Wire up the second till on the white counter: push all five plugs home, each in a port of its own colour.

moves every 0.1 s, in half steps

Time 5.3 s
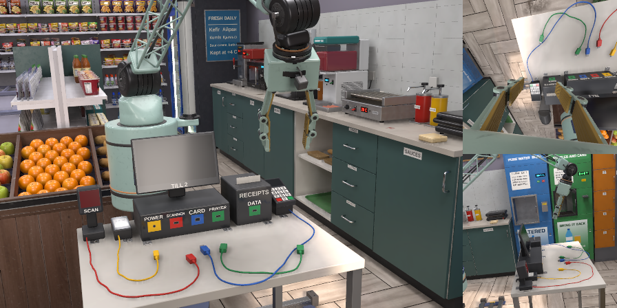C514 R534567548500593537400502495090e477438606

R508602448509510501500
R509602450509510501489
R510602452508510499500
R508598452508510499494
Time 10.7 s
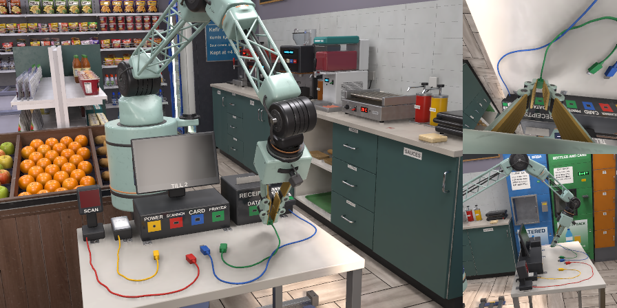C514 R521618557487588547404501472017e486465592

R474498561503488503500
R482500543
R489500528
R494500519
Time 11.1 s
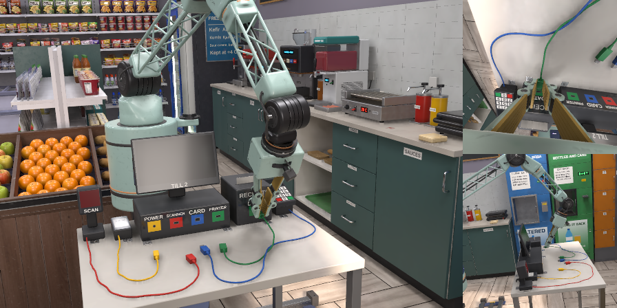C514 R517618567484587546406500467017e486459596

hold
hold
hold
R500502500
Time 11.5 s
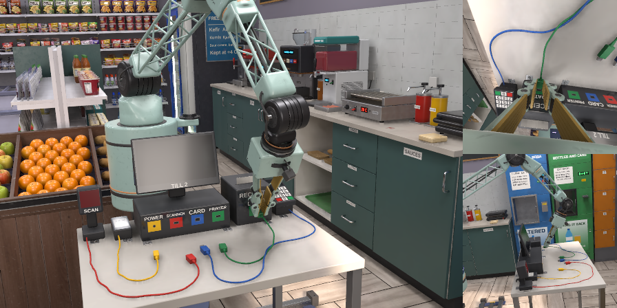C514 R517618568484587547406500467017e486459596

R498500505
R497500510
R498500511
R498500511
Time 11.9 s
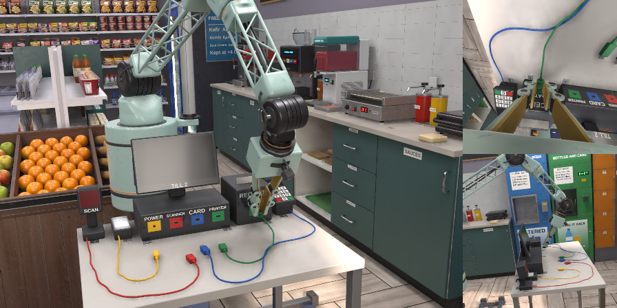C514 R516618570484587547406500467017e486458597

R495500510
R494500513
R495500515
R494500517
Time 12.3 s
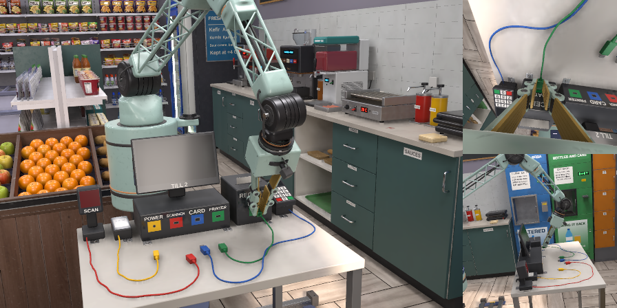C514 R516618571484588546406500467017e486456598

R493502522
R493502522
R493502522
hold
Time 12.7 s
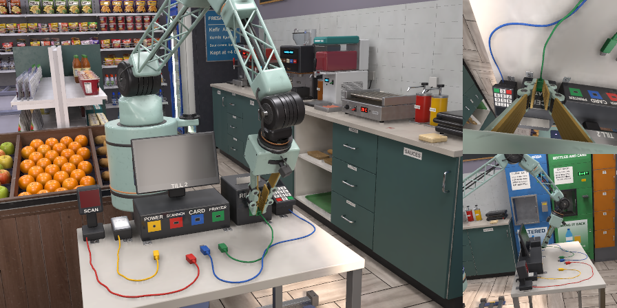C514 R515618572484588545406500467017e486454599

hold
R498504505
R501502497
hold
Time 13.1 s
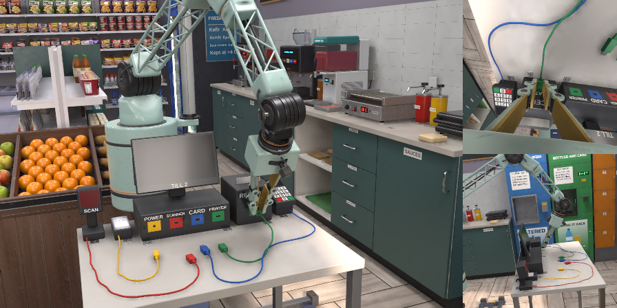C514 R515618572484587546406500467017e486456598

R501502497
hold
hold
R501502497497500499517
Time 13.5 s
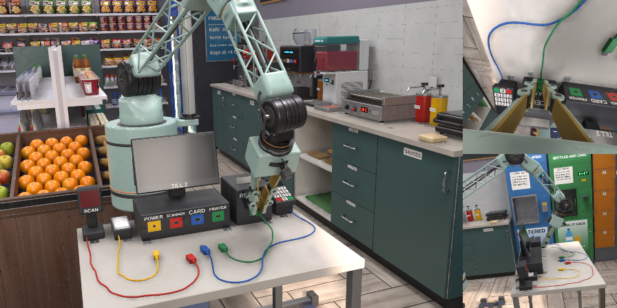C514 R515618572483586547406500467017e486457598

hold
hold
R500500500500500500500
hold
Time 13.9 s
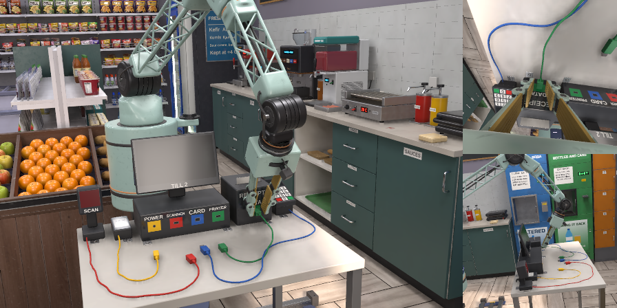C514 R516618572484587547406500467034e486457598

R500500500
R502490493
R505470479
R494458455500504500503
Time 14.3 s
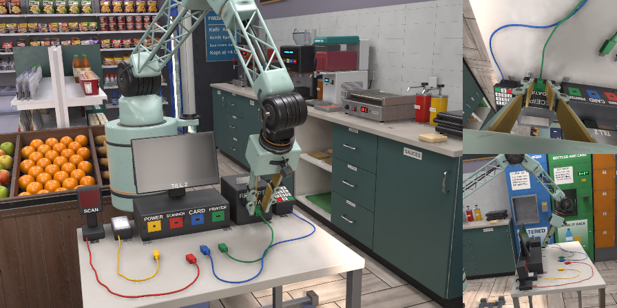C514 R516615570484587547406500467034e485456598

R473466429500514500500
R454482411500522500505
R443496404502524499500
R438504404502524499500
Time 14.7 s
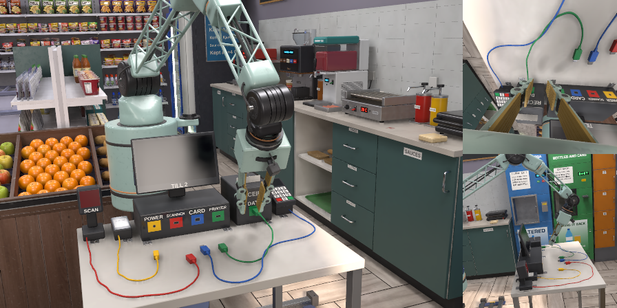C514 R509610553490587549402500479039e475459590

R436508404500524500500
R437508406498526501504
R439506406498526501500
R442512415498522501500
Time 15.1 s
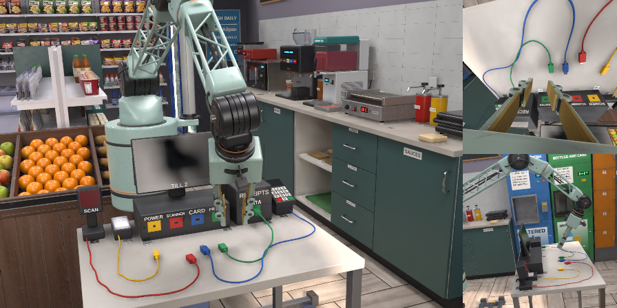C514 R496611534498586550400500497043e462468579

R451516433498518501500
R468522461498514501500
R484524487
R497522503
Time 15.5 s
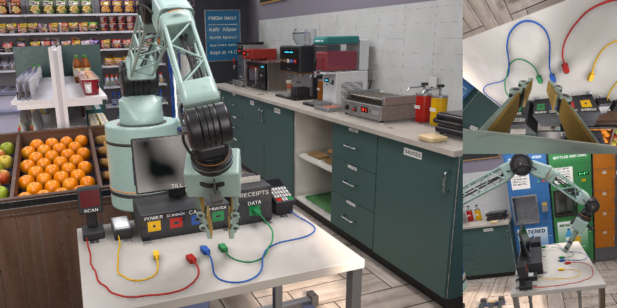C514 R489615524503586551400500507043e455475573

hold
R500502500
hold
hold
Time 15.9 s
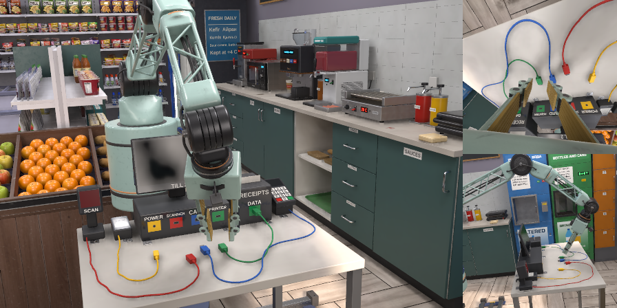C514 R489616525503587550400500507043e456474574

R502506506500490500500
R505510509500480500495
R511516511500470500500
R511516513500466500491
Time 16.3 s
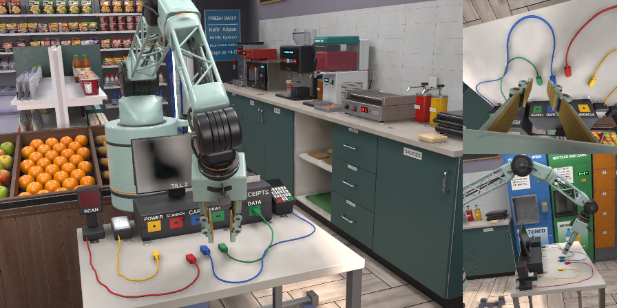C514 R490618526499587550400500498043e459476574

R509518514500464500500
R509518514498464501500
R506526517498472501500
R501530519499482503500
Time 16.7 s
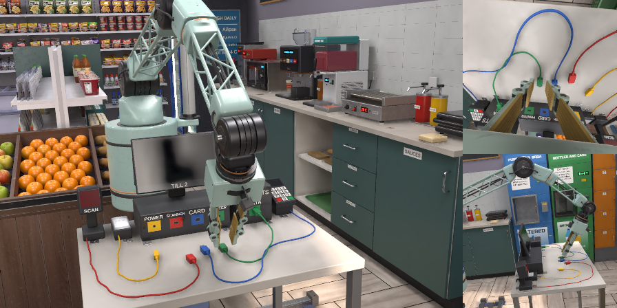C514 R492622529486587547404500471034e467478576

R496530518501490502500
R496522512500496500497
R498512505
hold
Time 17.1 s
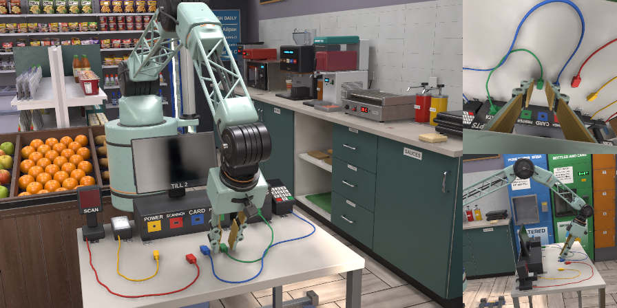C514 R491627532483587547406500466034e468480576

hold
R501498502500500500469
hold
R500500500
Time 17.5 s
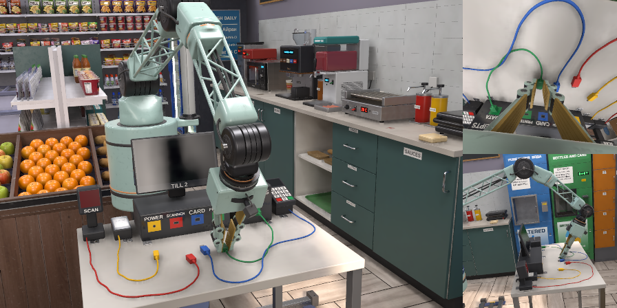C514 R491627532483587547406500467017e468479576

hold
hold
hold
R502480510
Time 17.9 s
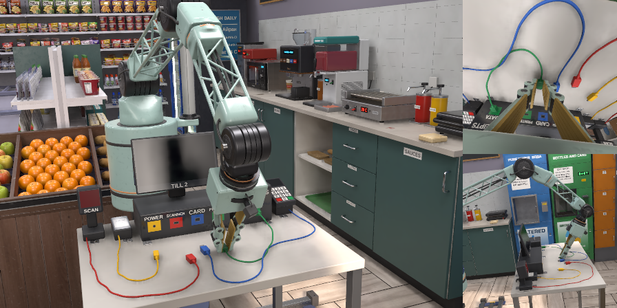C514 R491627532483587547406500467017e468479576

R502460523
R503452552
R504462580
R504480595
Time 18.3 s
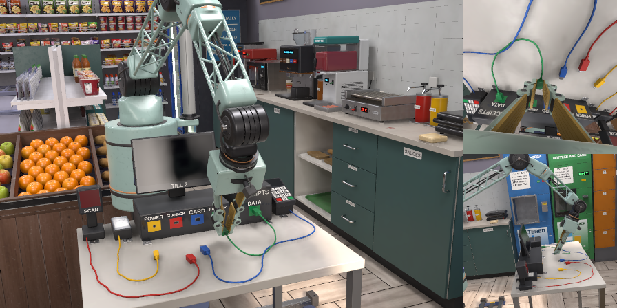C514 R492619545484587546406500467018e469466582

R500490590
R494500569
R492500546
R493500528
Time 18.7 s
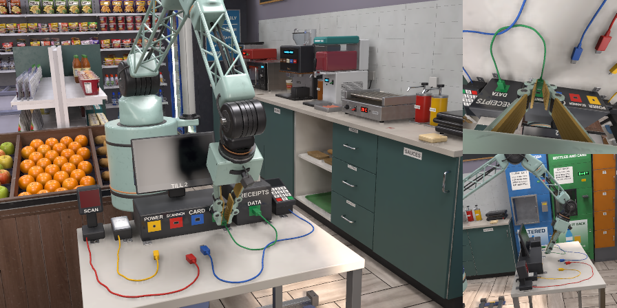C514 R490618557484587546406500467017e470456589

R496500517
R497500510
hold
R500500500
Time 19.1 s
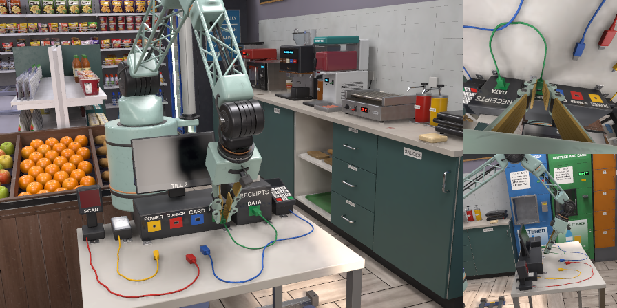C514 R490618559484587547406500467017e470456589

hold
hold
hold
R499500503
R498500507
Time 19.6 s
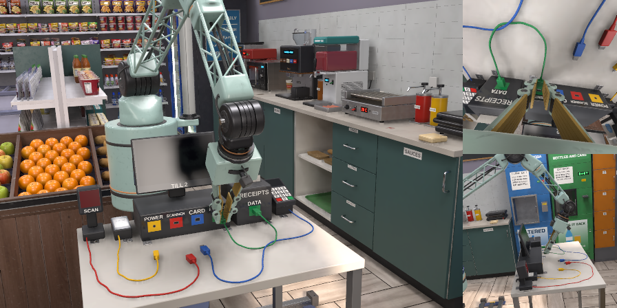C514 R490619560483587547406500467017e470456589

R497500510
R497500510
R495500510
R496498512
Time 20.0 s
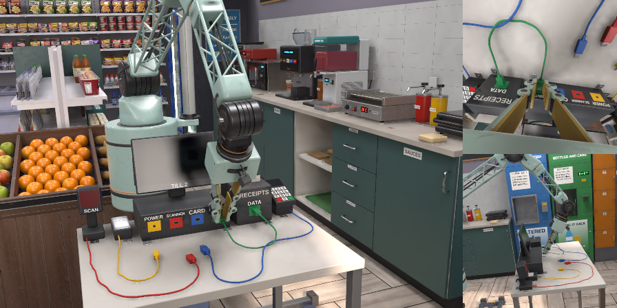C514 R489619561484587546406500467017e470454590

R496498512
R495500515
R494500517
R491500522
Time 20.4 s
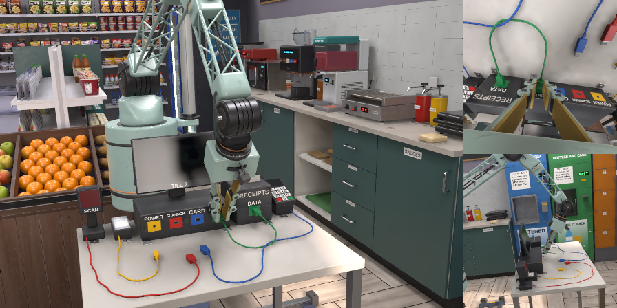C514 R489618562484588545406500467017e469452591

R493500520
hold
hold
R498502505
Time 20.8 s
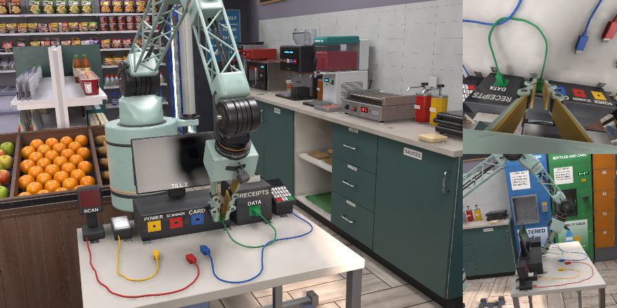C514 R488618563484588545406500467017e469452591

R499502498
R500502496
R501500497
hold
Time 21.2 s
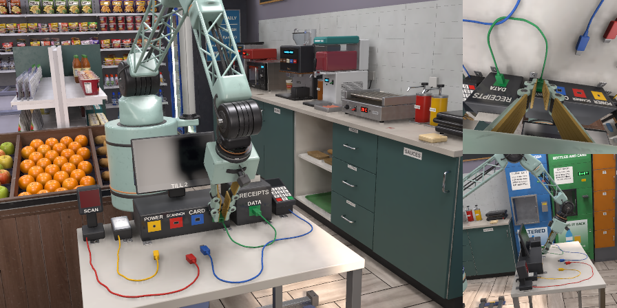C514 R488619563484586548406500467017e469454590

hold
R501500497498500501517
hold
R501500497500500500500
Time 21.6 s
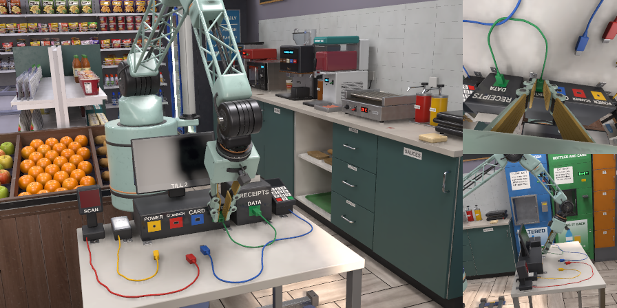C514 R489619563483587546406500467027e470454590

hold
hold
hold
R502490493
R504472482
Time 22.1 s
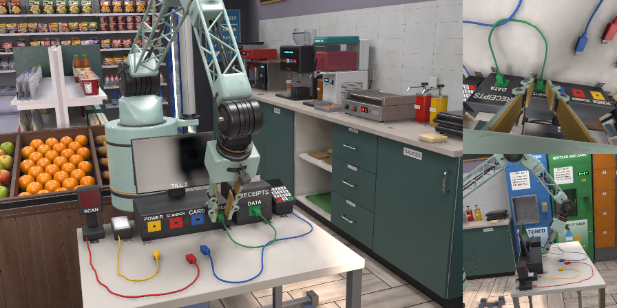C514 R489617562483587547406500467034e470454590

R503462458500500500504
R497464429500496500500
R491480407500494500506
R483494399500494500500
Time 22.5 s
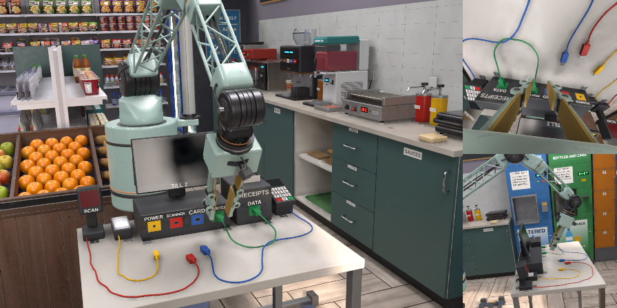C514 R488611546482587546407500464040e467456588

R479506399500494500500
R480510396500492500500
R480514407498492501504
R481520428498494501500
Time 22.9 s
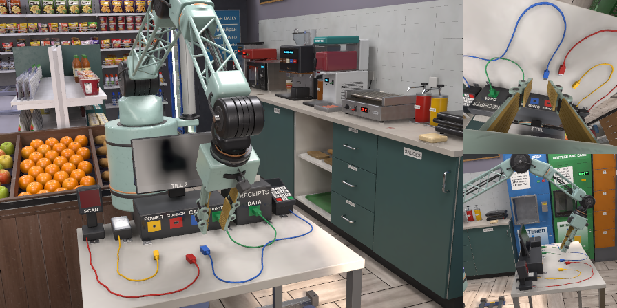C514 R484612527480586546408501460044e464470579

R485524459498496501500
R488526485
R492520501
hold
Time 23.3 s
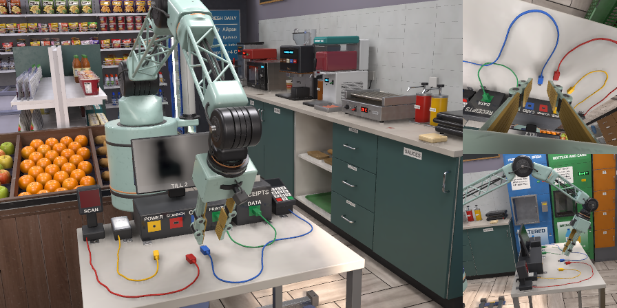C514 R482617524480587546409500459044e464477575

hold
R500500500
hold
R497512503500500500489
